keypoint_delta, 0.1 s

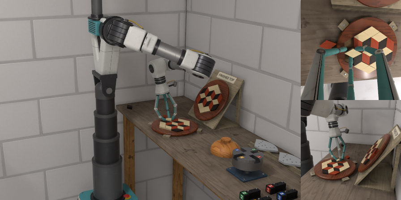R 100 763 2076, 22 98 -2, -8 0 -100, 32, tips 0 -22 199, 20 11 199, -20 11 199. Base. Camera 1596, 0 30 95, 100 0 0

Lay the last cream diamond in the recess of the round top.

R500501500501499505500500496t500494500i499503499m502503499 B500500500
